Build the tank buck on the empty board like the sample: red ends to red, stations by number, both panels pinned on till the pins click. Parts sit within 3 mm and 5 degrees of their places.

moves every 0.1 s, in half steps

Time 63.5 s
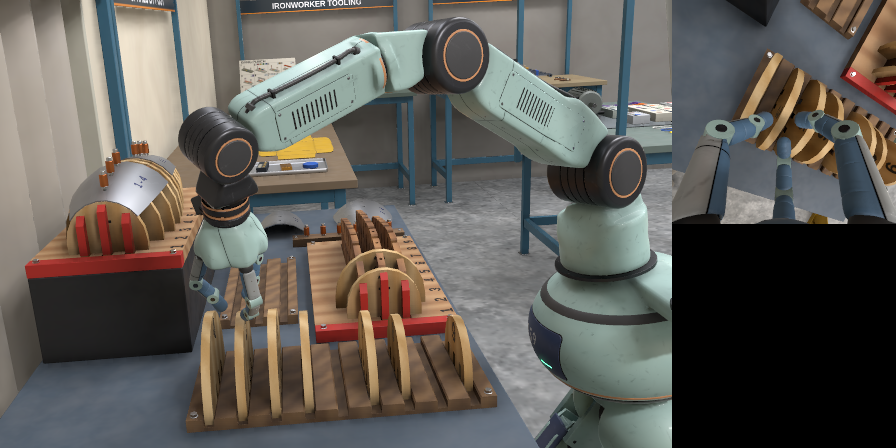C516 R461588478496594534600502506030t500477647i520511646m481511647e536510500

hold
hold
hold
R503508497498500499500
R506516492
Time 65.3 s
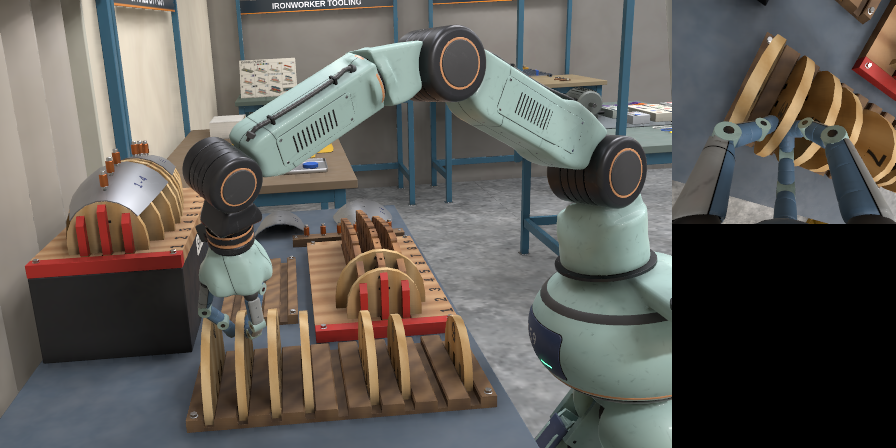C516 R462597476497595532600501506005t500485646i506507643m495507643e535512499

R500486500t500531479
R500472500
R499448506m528480471
R500426515
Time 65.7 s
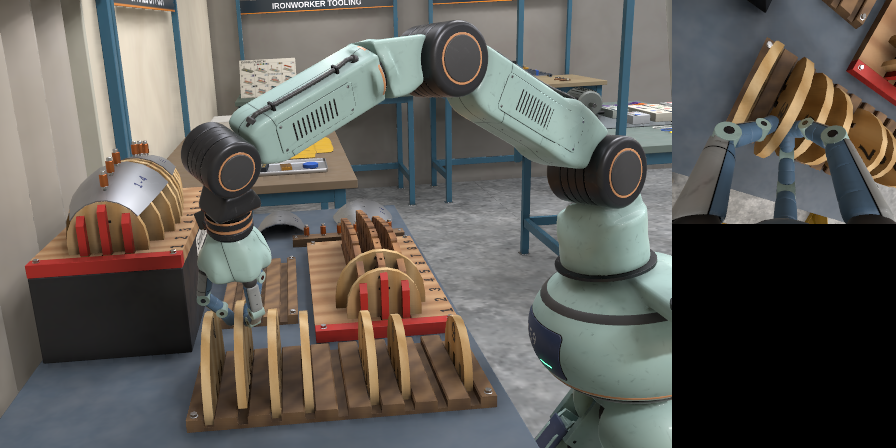C516 R462590476497595532600501506005t500485645i505507643m495507643e536510500

R500404529
R501390538
R506392546500506500500
R516402557500516500500
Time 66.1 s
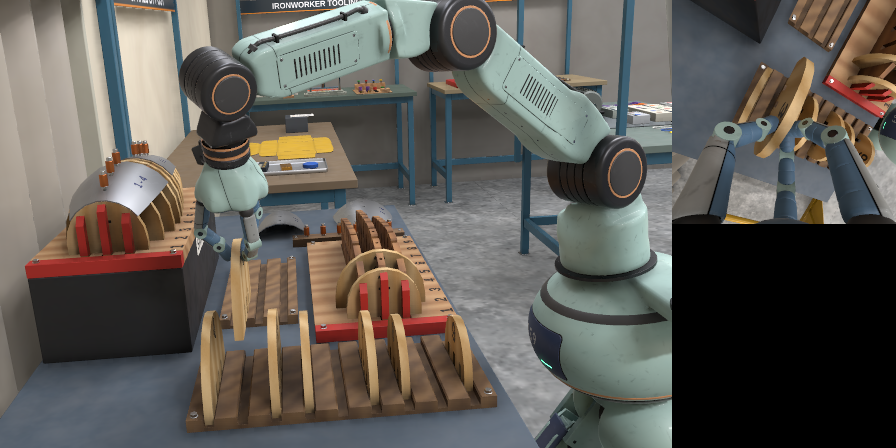C516 R462568484498595532600501504005t500485645i505507643m495507643e540501506

R533436574503534499500
R551470584501550498500
R558492587501556498500
R558498587501556498500
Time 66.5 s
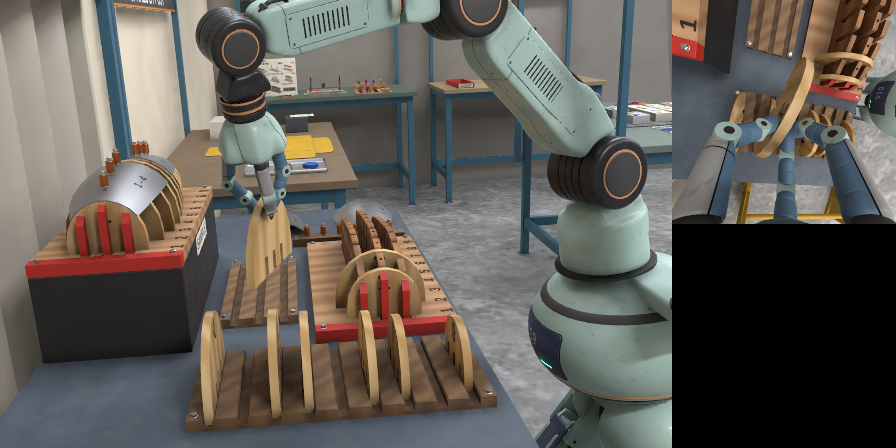C516 R472559502508595530596501472005t500485645i505507643m495507643e547491516

R559500585501556498500
R559500585501556498500
R559500585501558498500
R558500587501558498500
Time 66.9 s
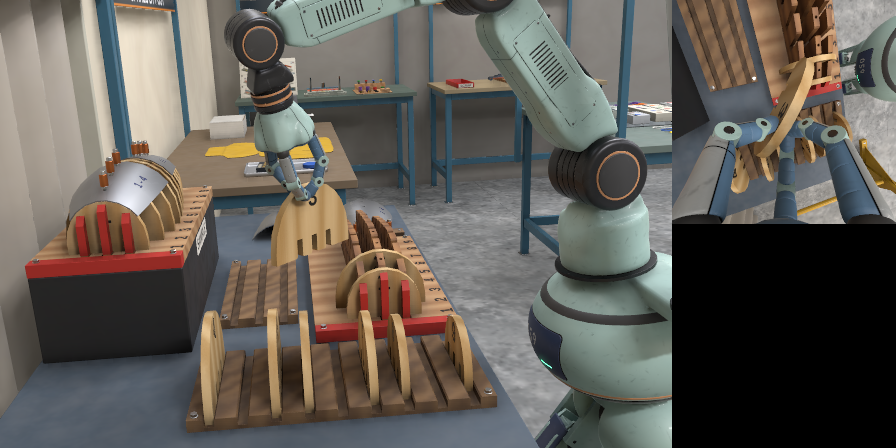C516 R485559521521595524575500434005t500485645i505507643m495507643e555483527

R559498585499556497500
R559498585499556497500
R558500587501556498500
R557500584501556498500
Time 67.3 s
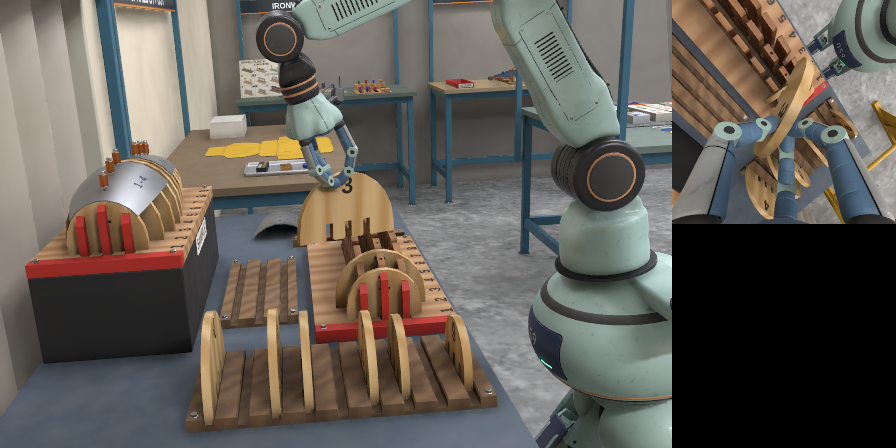C516 R498559540530595511541498409005t500485645i505507643m495507643e563477535

R557498580502552496500
R548500569502544496500
R531506544501528498500
R514512522500514500500
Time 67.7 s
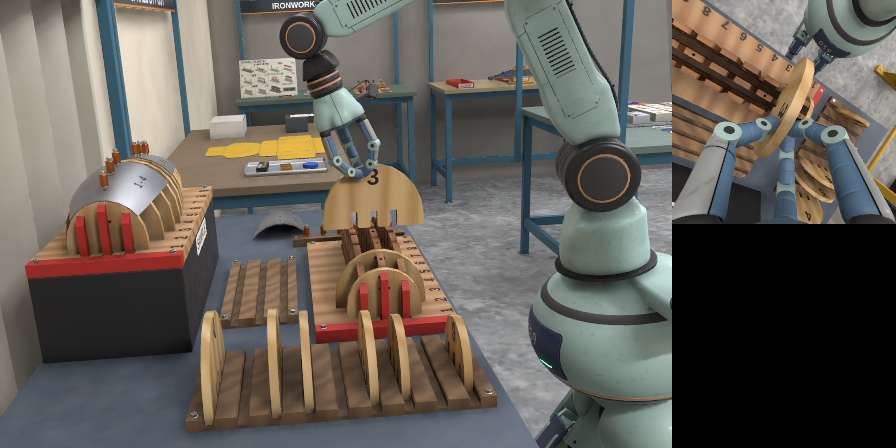C516 R508560554533594501509498400005t500485645i505507643m495507643e569474540

R503510508
hold
R500500500501500498500
R501498498
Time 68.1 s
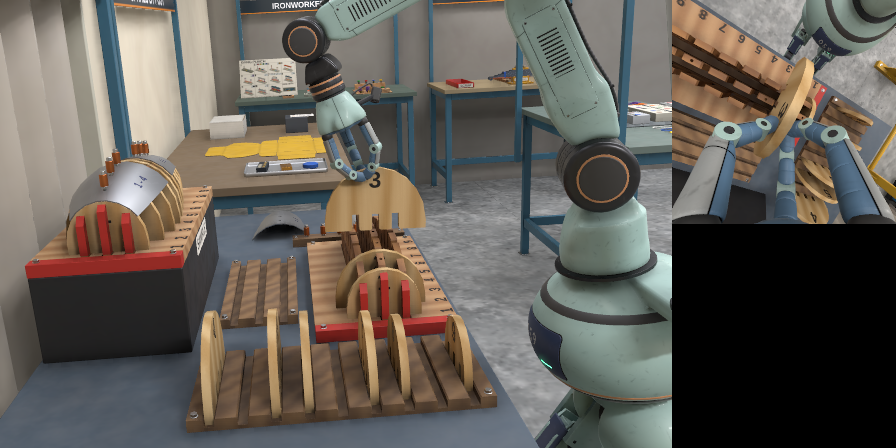C516 R508561555533594500506498400005t500485645i505507643m495507643e568475540

hold
hold
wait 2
R500500500
R500502500
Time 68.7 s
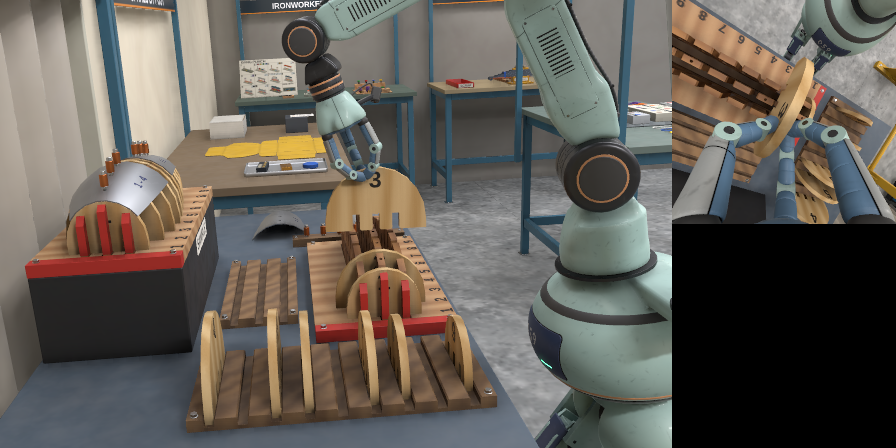C516 R508561555533594500506498400005t500485645i505507643m495507643e568475540

hold
hold
hold
R496506498503500499500
R492514499505500498500
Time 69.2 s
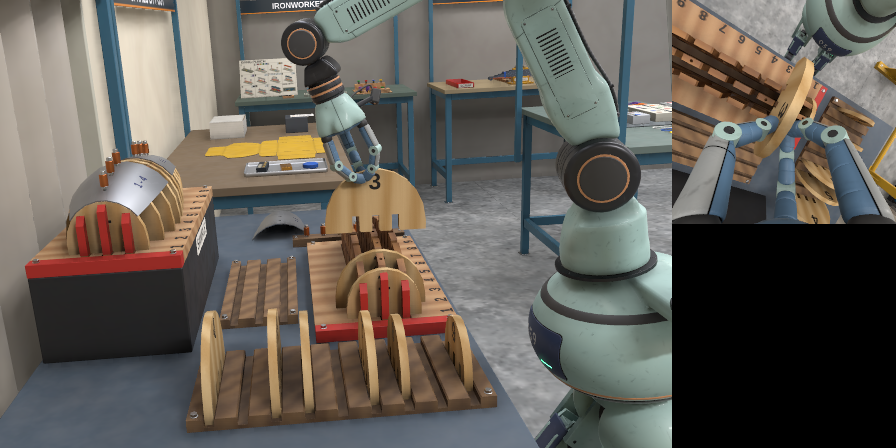C516 R508562555534594501506499400005t500485645i505507643m495507643e568475540

R492520499503500497500
R498524499
R500528500
R500534500
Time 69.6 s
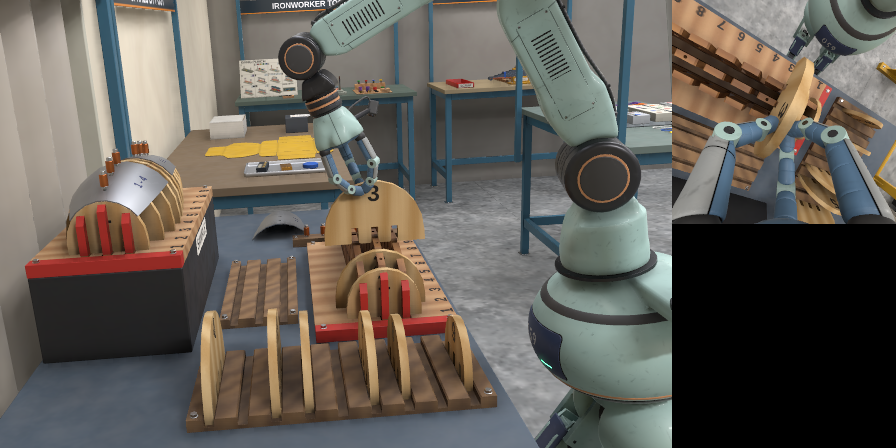C516 R507568555535594502506500400005t500485645i505507643m495507643e565476540

R500550500
R500564500
R498562499
R500556500
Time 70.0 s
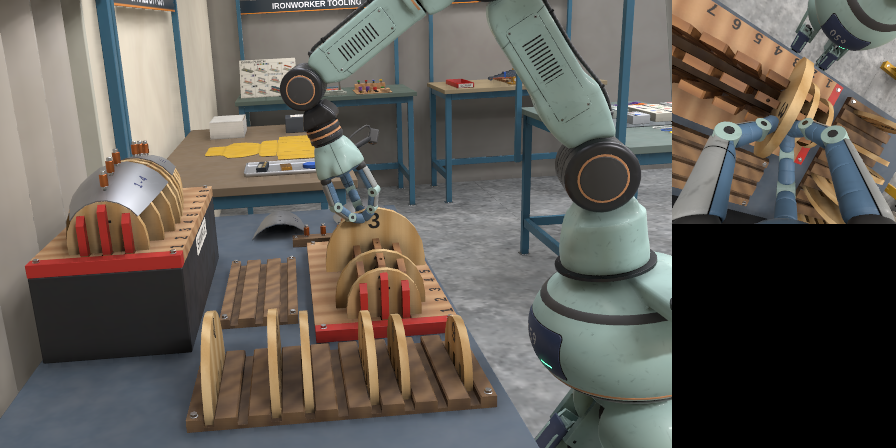C516 R507582555535594502506500400005t500485645i505507643m495507643e560479541

R500540500
R500528500
R500524500
R500528500
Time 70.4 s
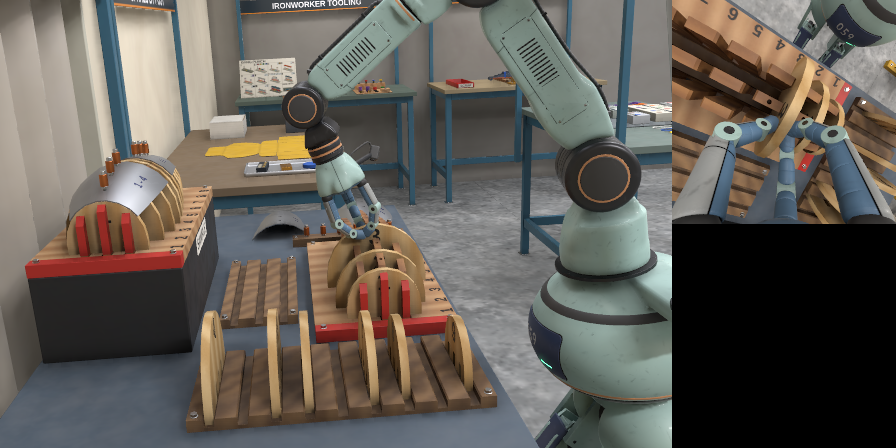C516 R507589555535594502506500400005t500485645i505507643m496507643e556481541

R500526500
R498522499
R500512500
Rm527480472
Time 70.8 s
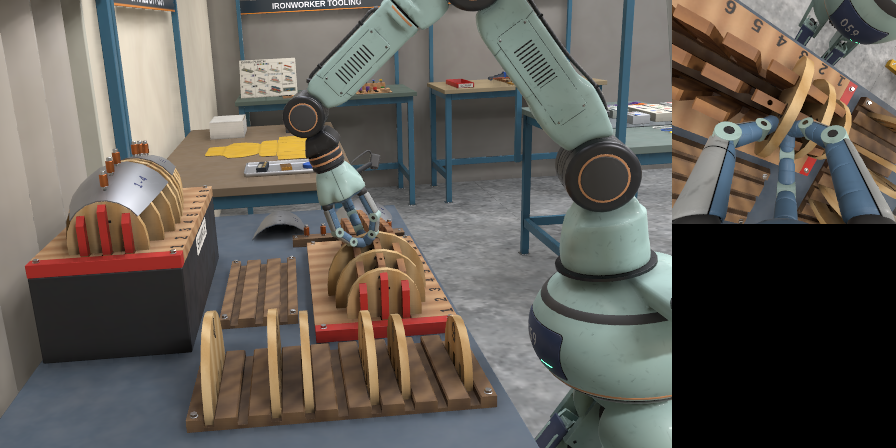C516 R507592555535594502506500400005t500485645i506507643m496507643e554482542

hold
hold
Rt500517491i484489488m515489488
Rt500500499i499500500m501500500
Rt500498500i502501500m498501500
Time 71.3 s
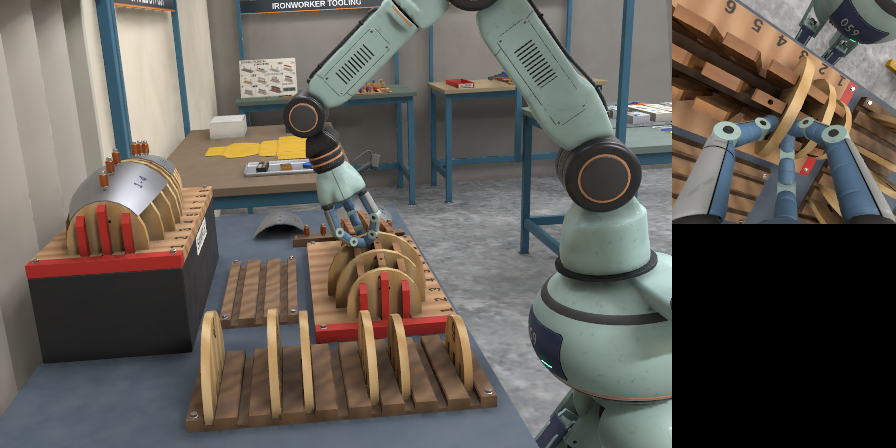C516 R507592555535594502506500400008t500483646i507507643m496507643e555482542

Rt500496500i503502500m496502501
hold
R500500500t500500499i499500499m497501501
R500490500t500498500i505502501m487504503
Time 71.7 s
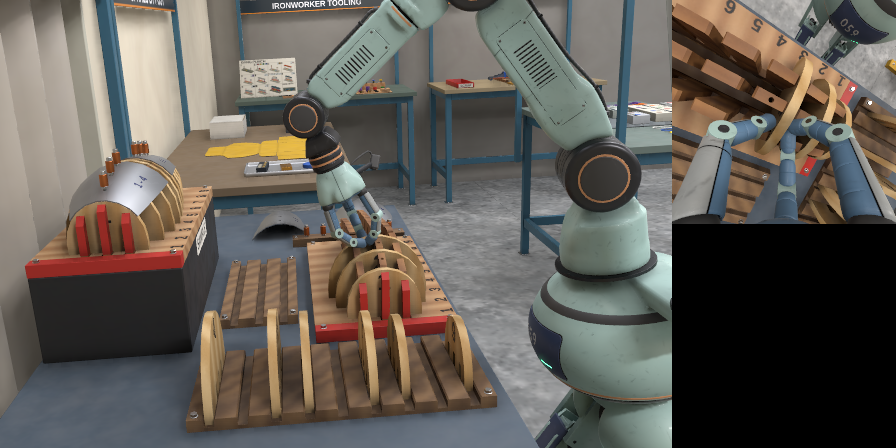C516 R507592555535594502506500400012t500481645i510509643m495508642e555482542

R499476497t500497501i508502503m483505505
R505458483503510503500i509503503m483505504
R516452463508522508500i507502503m491502503
R527468438513534515500t500499500m498500501
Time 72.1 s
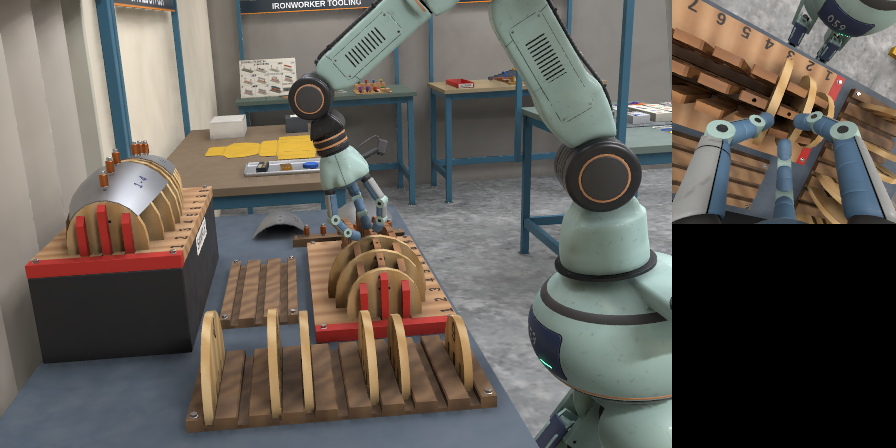C516 R509584549531595502494504400030t500478647i518511646m478513647e561478540

R534488419518546519500t500499500i502500501m501499500
R537498411517552521500
R537500411517552521500i501500500m501499500
R537500411517552521500
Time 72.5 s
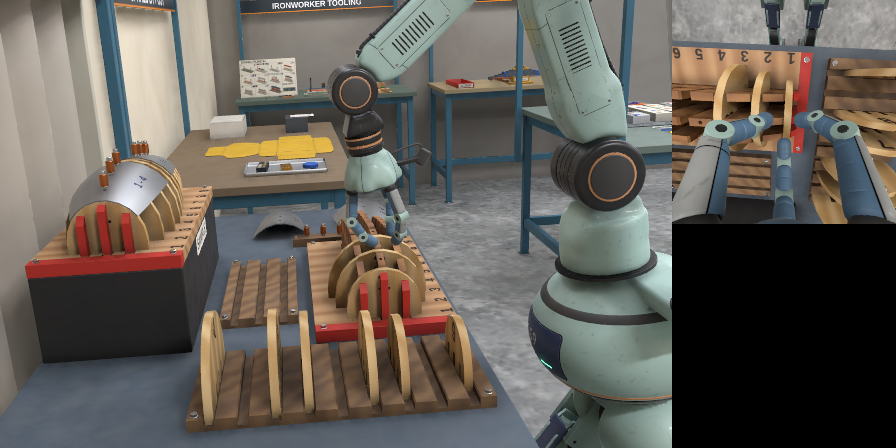C516 R517583530517598507456513411030t500477646i519511647m480512647e576472534

R538500410515552520500
R538500410515554520500
R536500409517554521500
R536500409517554521500
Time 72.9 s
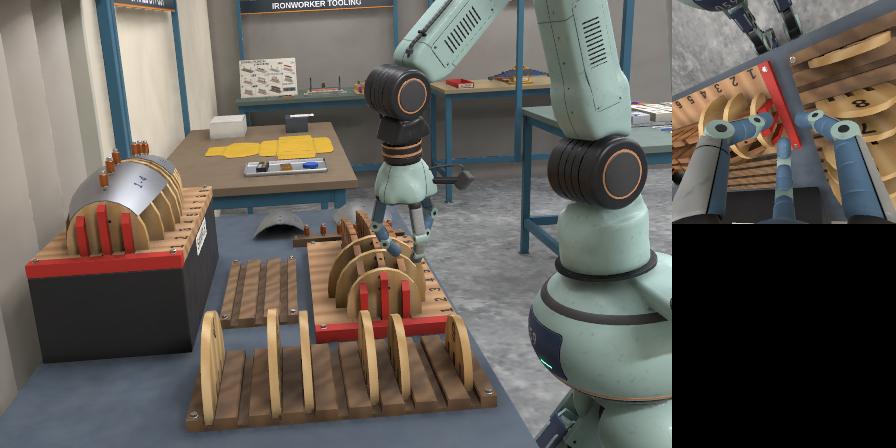C516 R525583510505599515423514438030t500477646i520511647m480512647e584469533

R535502406516554523500
R534502408516552523500
R533502410517552521500
R532510412515552520500
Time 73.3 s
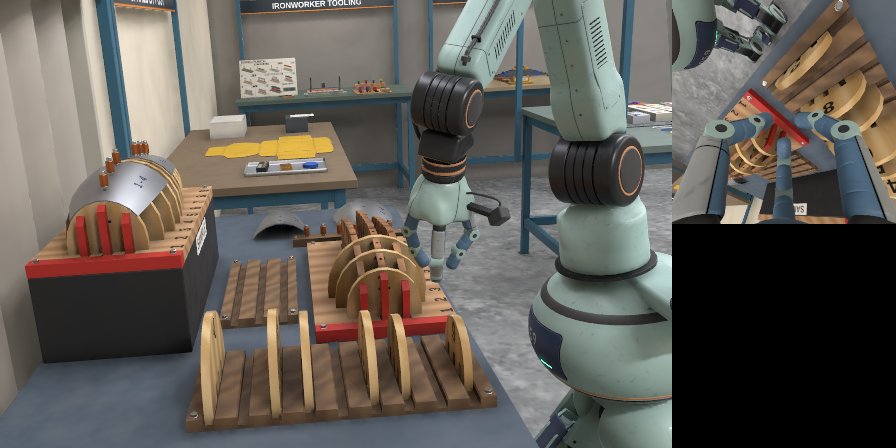C516 R533583490497596528404505473030t500477646i520511647m480512647e582470527

R532522418513548519500
R522546444510532513500
R508564477505516504500
R502556496
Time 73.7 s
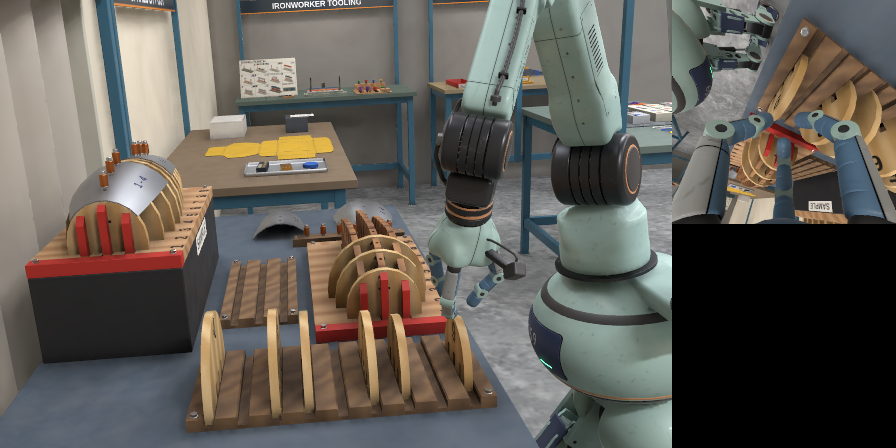C516 R537594481496594535400499494030t500477646i520511647m480512647e575475513

R500536500
R500518500
hold
hold
hold
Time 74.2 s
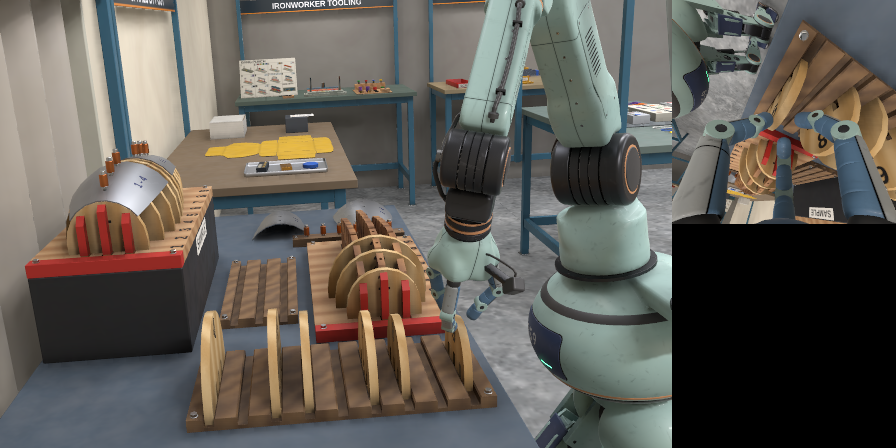C516 R537597481497594534400499494030t500477646i520511647m480512647e573477511

hold
R500514500
R503528499t500506500i495497500m505497500
R503534497499500497500t500505499i496498498m504498498
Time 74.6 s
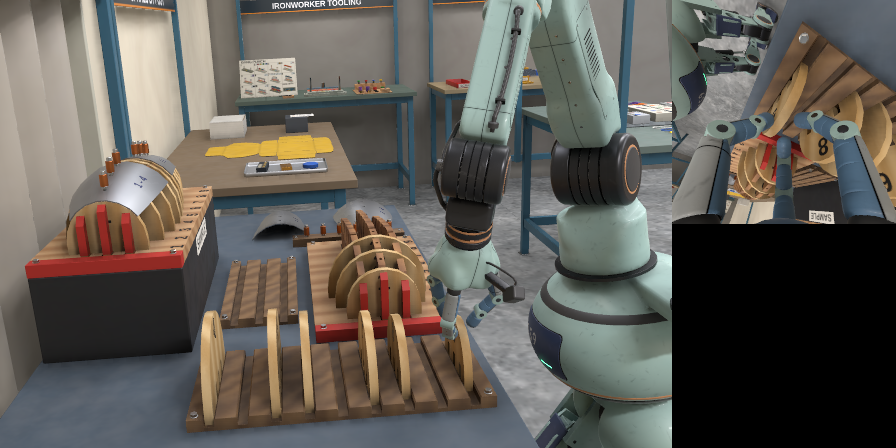C516 R538601480497594534400499494025t500480647i518510647m482511647e571478509

R503534497t500513494i483490491m517490491
R500520500t500504500i496498500m504498500
Rt500497501i500500502m496502502
Ri503500504
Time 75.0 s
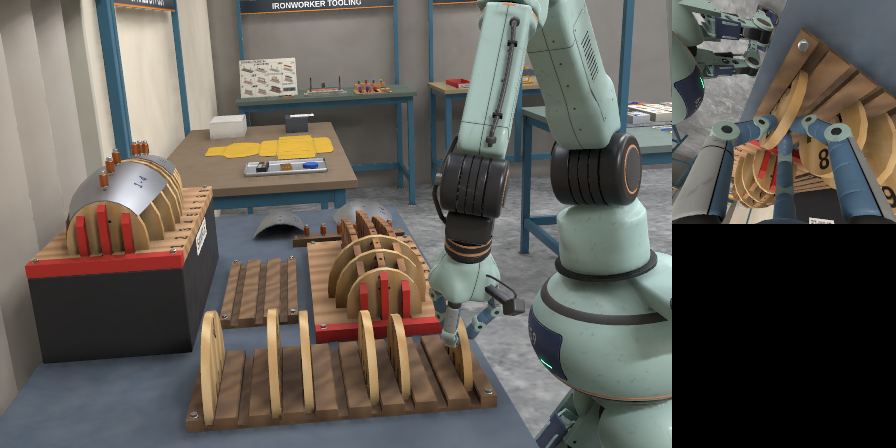C516 R538605480498594534400500494017t500482646i512508646m486509646e569479507

Ri499498501
Rt500504499i497497499m504497499
Rt500517492i481489487m521488488
Rt500528484i470482474m533481475
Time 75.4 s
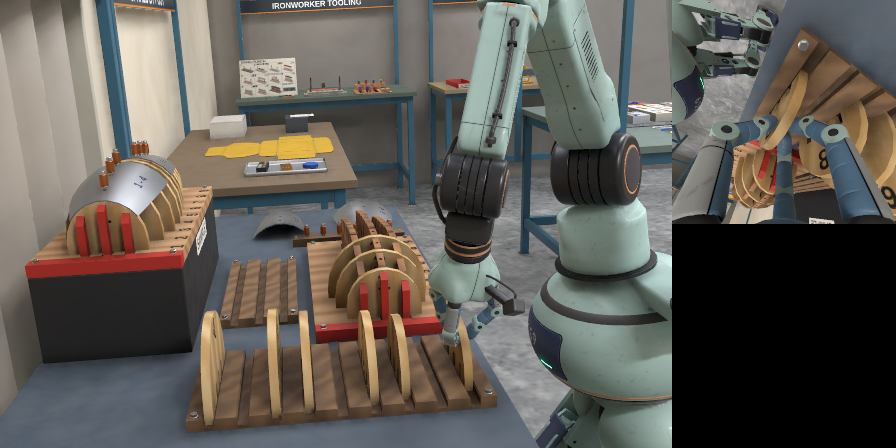C516 R538605480498594534400500494008t500484645i506507643m492507643e569480507

Rt500530480i468480468m532481471
R500498500i475480474m525482477
R500488500t500529481i473481473m527482475
R500472500
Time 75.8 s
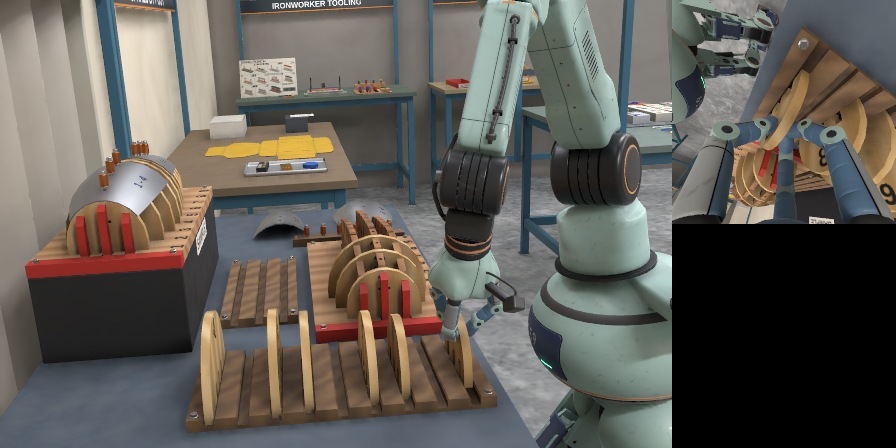C516 R538603480498594534400500494005t500485645i504506642m494506642e570479507

R501446507
R500424515
R499402528
R496386538500502500500
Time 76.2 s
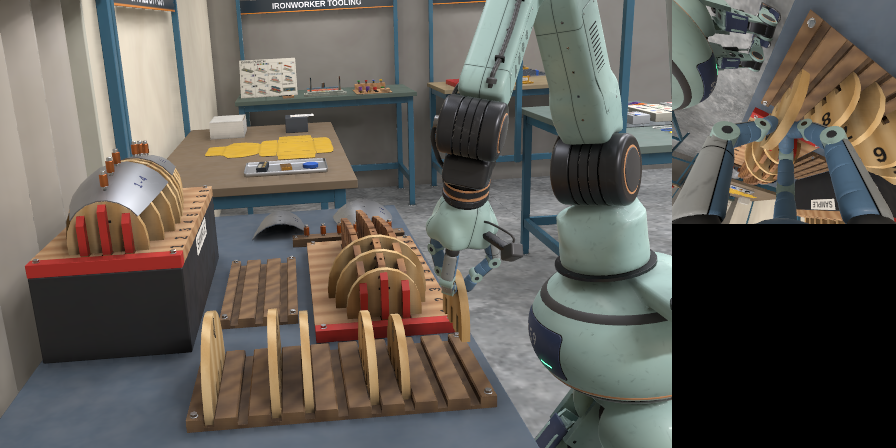C516 R538585485497594533400499494005t500485645i504507642m494507642e578473518

R494390552502506501500
R490404568503512499500
R483442589501524498500
R475474611503534499500
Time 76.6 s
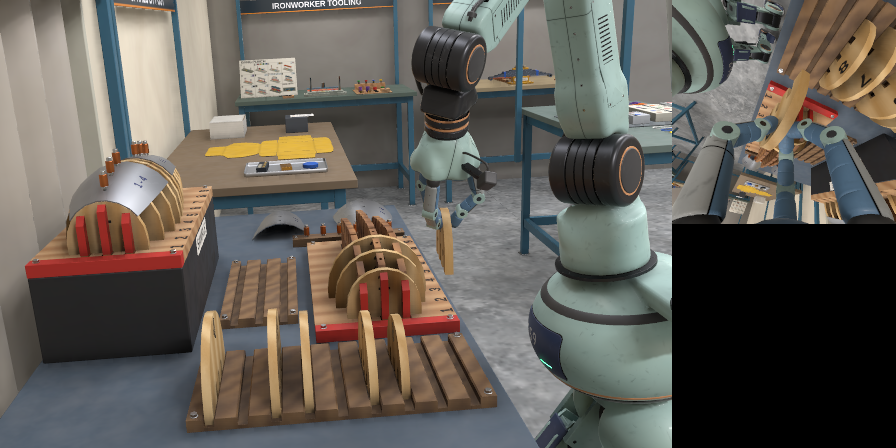C516 R535567502502595533400500507005t500485645i504507642m494507642e589468533

R472494623503538499500
R471498625503540499500
R470500622502540501500
R469500624502540501500
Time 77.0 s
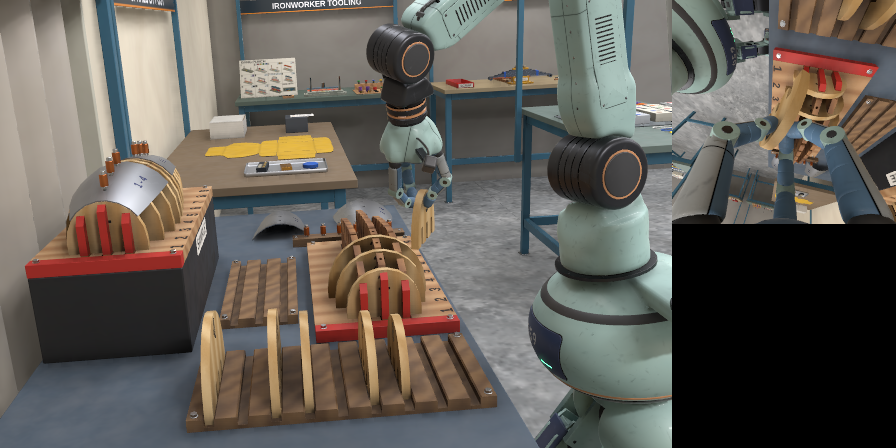C516 R528567529512595530407501536005t500485645i504507642m494507642e593468536

R469500624502540501500
R469500624503538499500
R470502627504540500500
R471502625504540502500
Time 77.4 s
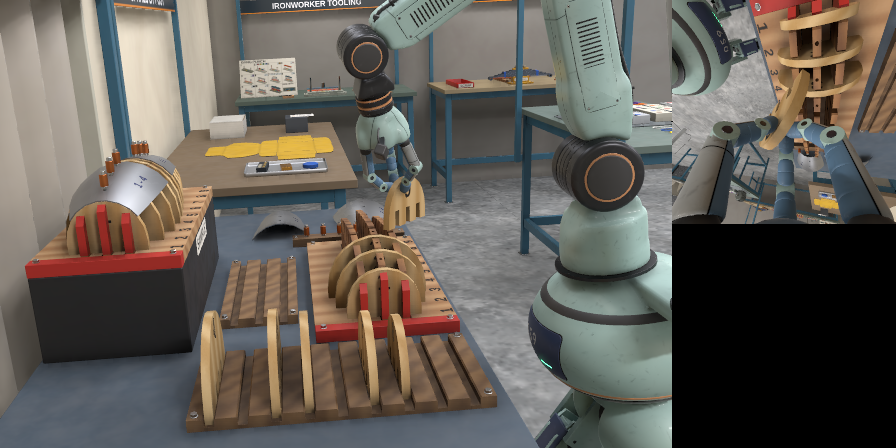C516 R522566556521594525422501562005t500485645i504507642m494507642e587469536

R468500626502540501500
R468500626503540499500
R468502626503540499500
R470502627503540499500
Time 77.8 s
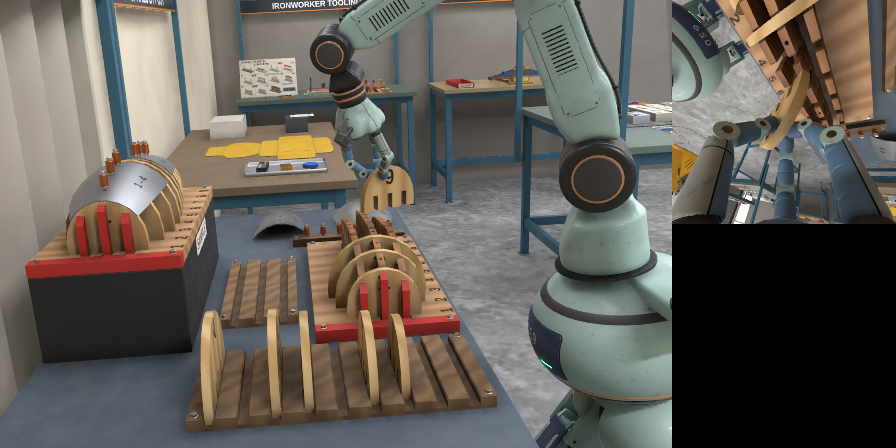C516 R515566583529594517444502583005t500485645i504507642m494507642e574472542

R470502627504538502500
R470502627504538502500
R470502627503540499500
R470502627503540499500
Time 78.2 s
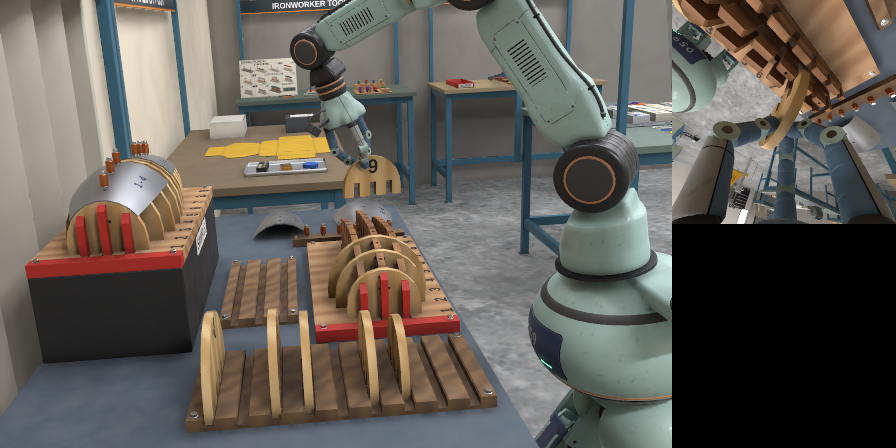C516 R508566610533594509471501596005t500485645i504507642m494507642e560481556

R471504625503538499500
R473508615502534501500
R482528580502524501500
R492546542503514499500
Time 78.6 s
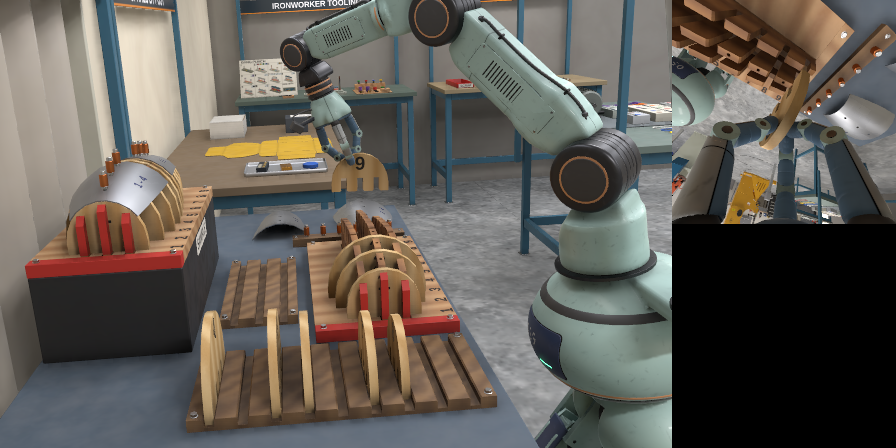C516 R504570630534594501493501600005t500485645i504507642m494507642e549495573

R495544515
R498532504
R500518500
hold
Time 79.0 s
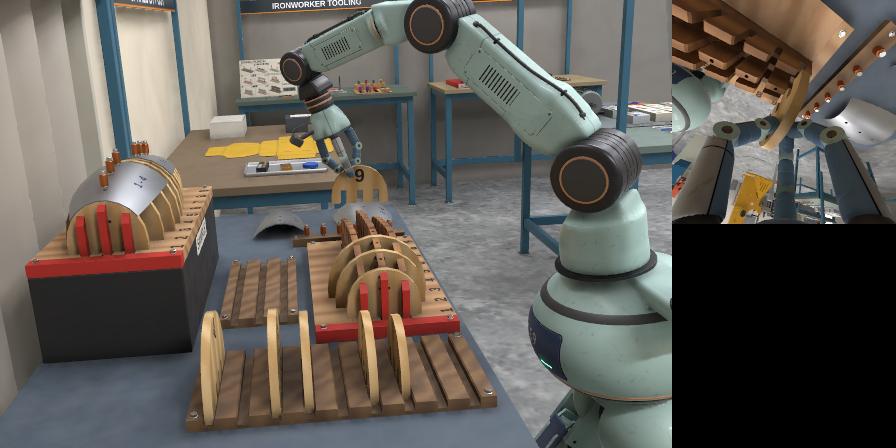C516 R503575631534594502494500600005t500485645i504507642m494507642e547498576

hold
hold
hold
R497508503498498499500
R493516506497498497500
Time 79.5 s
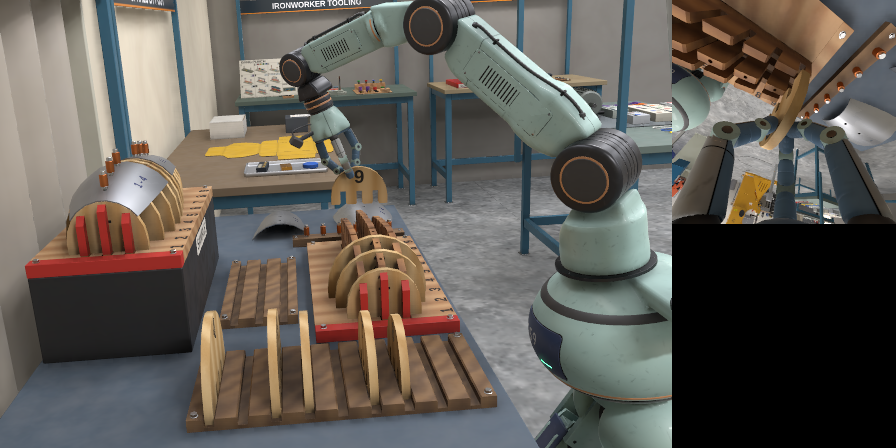C516 R503577632535594501493501600005t500485645i504507642m494507642e547499576

R493522506497498497500
R497522503
R499520502
R500522500
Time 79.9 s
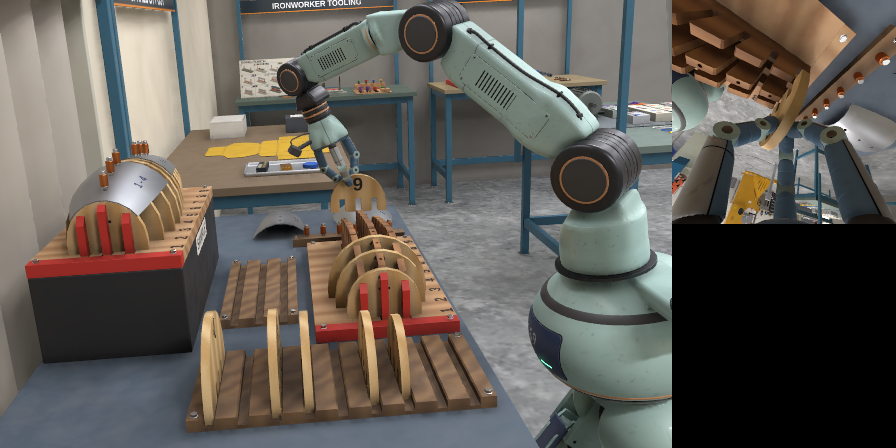C516 R502581632536593501492502600005t500485645i504507642m494507642e545502578

R500528500
R500532500498500499500
R500534500
R500534500498500499500
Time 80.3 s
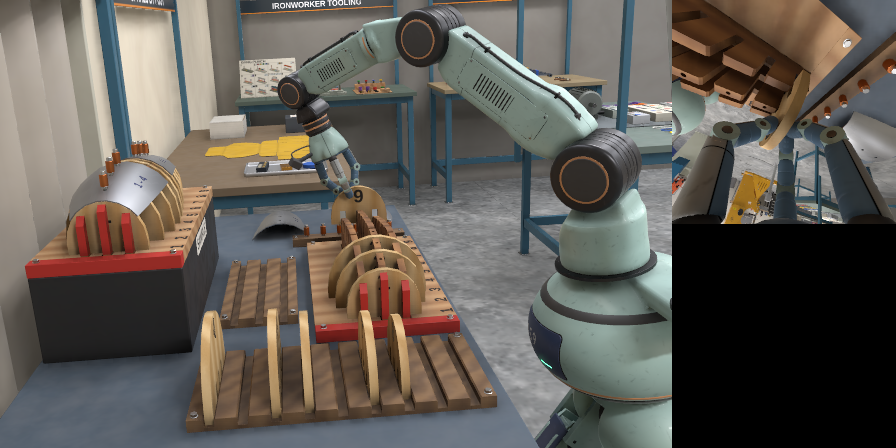C516 R502588632536593500492503600005t500485645i504507642m494507642e543504579

R500530500
R500524500497500501500
R501522498
R501526498502500501500
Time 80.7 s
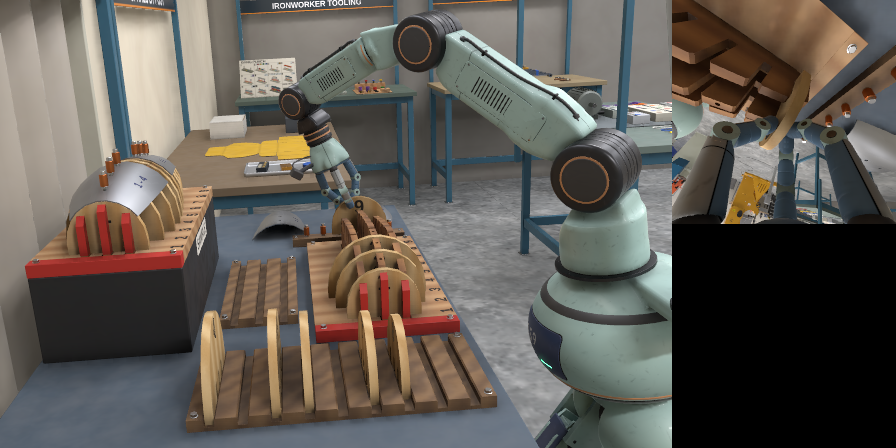C516 R502594632536593499492504600005t500485645i504507642m494507642e542506580

R499528497504500500500
R498526499504500500500
R500526500
R500522500502500501500
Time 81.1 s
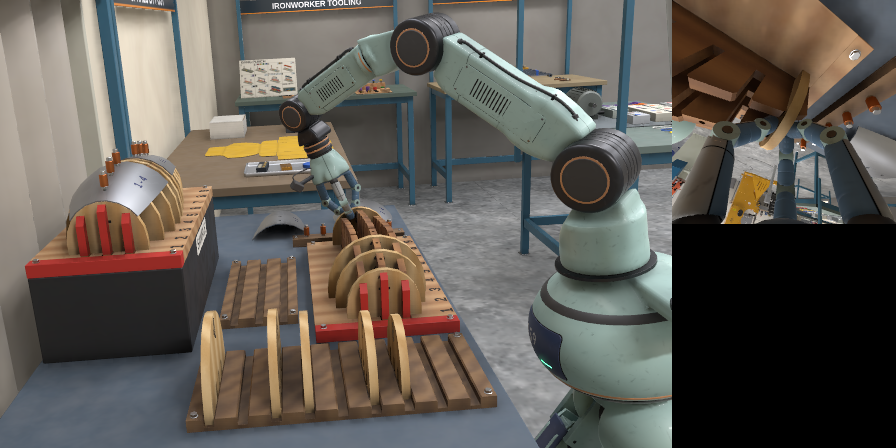C516 R502600632536593502493501600005t500485645i504507642m494507642e541508580

R500510500
hold
hold
Rt500515492i485489488m515489489
Rt500499500i499500500m501500500
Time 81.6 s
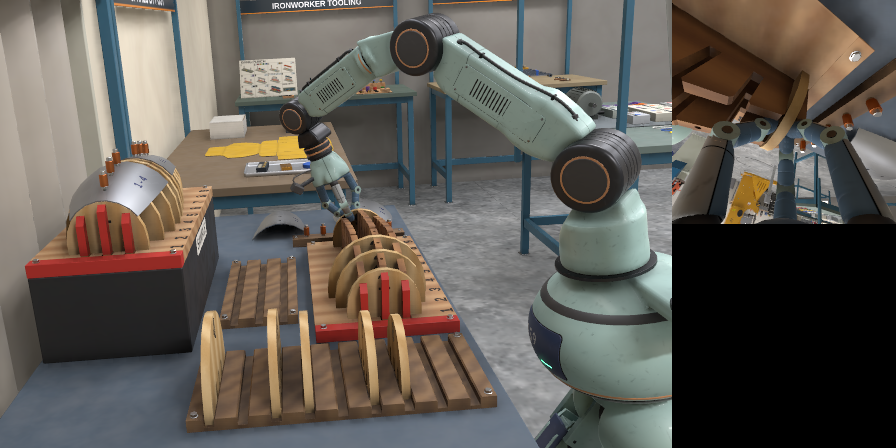C516 R502601632536593502492501600006t500485645i504507642m494507642e541508580

Rt500498500i502501500m498501500
Rt500498500i502501500
R500500500
R500498500
R500486500t500498500i503501501m497501501
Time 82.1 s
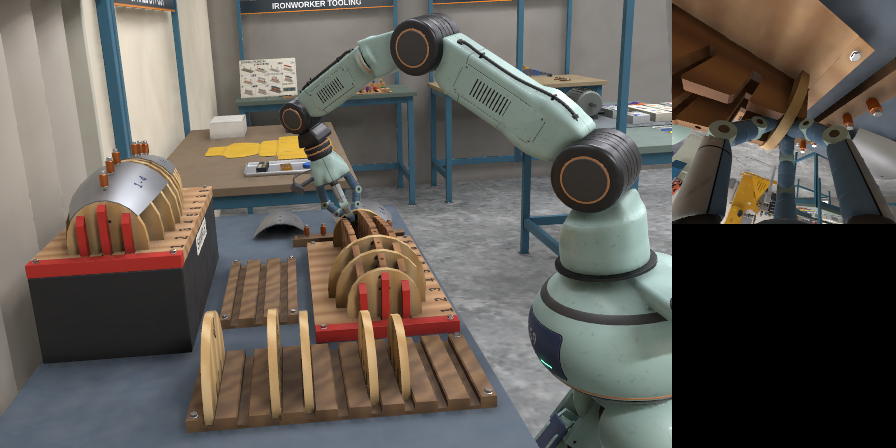C516 R502601632536593502492501600010t500482645i506508643m493508642e541508580

R500470500t500497499i503501500m496502500
R500446500m498501500
R500428496t500500501i506502501m496501501
R503432464500490500500t500500501i508502502m494501503
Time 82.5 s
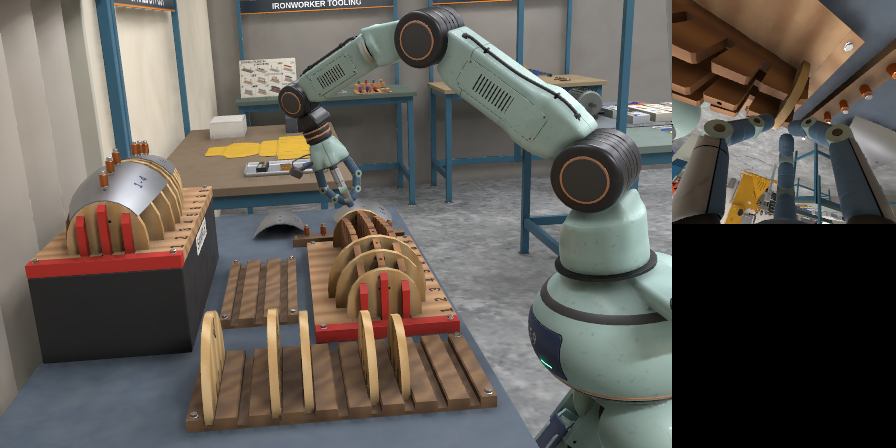C516 R502590632536593502492501600016t500479645i509509643m490509642e543504578

R506450428500478500500t500499502i509502503m493502504
R507472396500470500500t500498501i507501503m494502503
R509492380500466500500m495501502
R510498373500464500500i503501501
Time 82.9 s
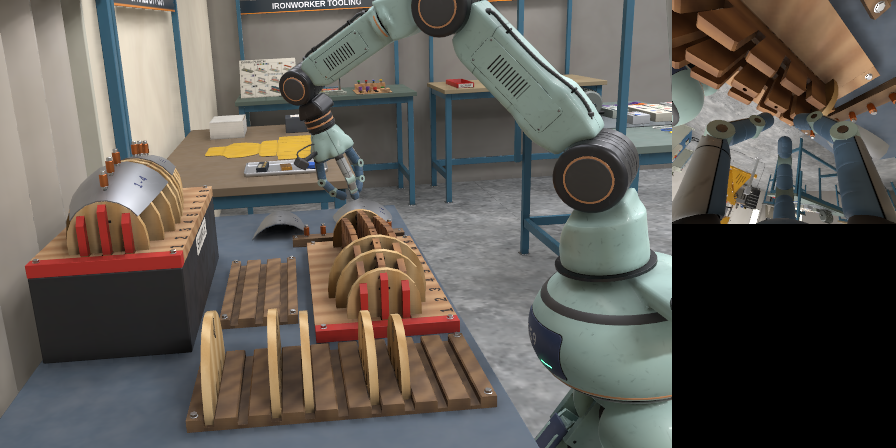C516 R504583611534593510471500596027t500478646i518511646m482511646e550490562

R510498373498464499500
R509500375498462499500
R509500371498462499500
R509500371498464499500
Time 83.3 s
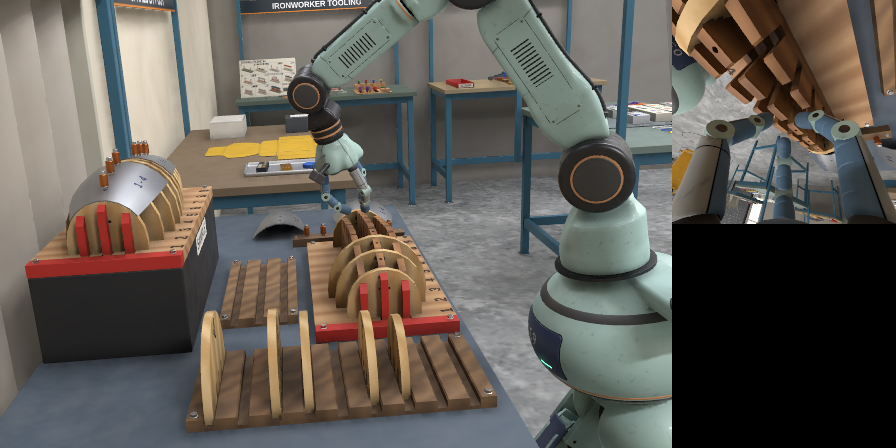C516 R506583583530593520445500584029t500477647i520512646m481511646e558480547

R508500372497464501500
R509500375497464501500
R509500375497464501500
R509500371498462499500
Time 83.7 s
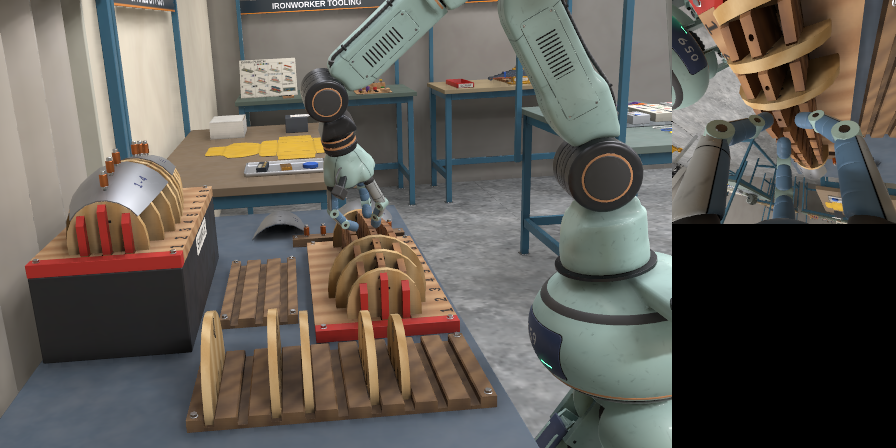C516 R509583556523594527424499565029t500477647i520512647m481511646e566475536

R509500371498462499500
R507500374498464499500
R507500374497464501500
R506500372497464501500
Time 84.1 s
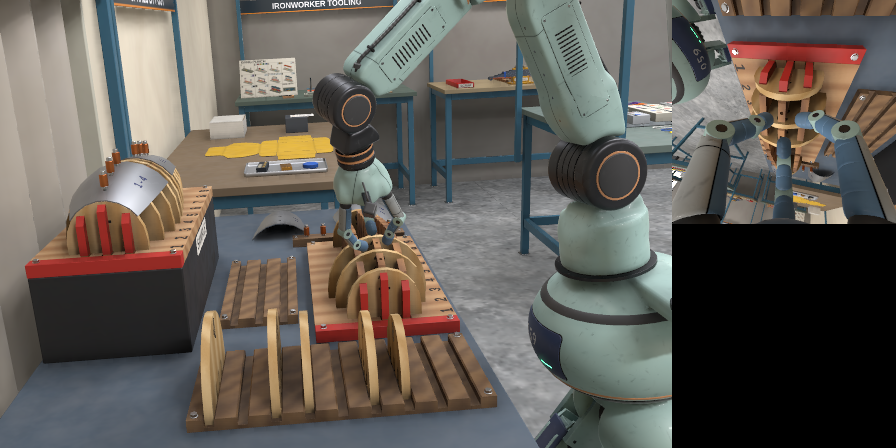C516 R511583527514593533409499540029t500477647i520512647m481511646e570474529

R506500372498464499500
R506500373498464499500
R508502372498464499500
R507504374497464501500
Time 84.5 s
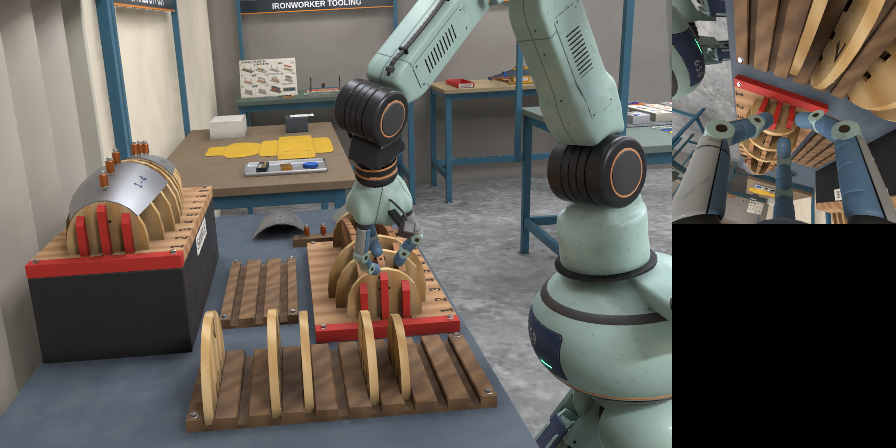C516 R513583499504593535401499513029t500477647i520512647m481511646e569476520

R507510381497466501500
R505534415498476499500
R500558454498488499500
R497556481
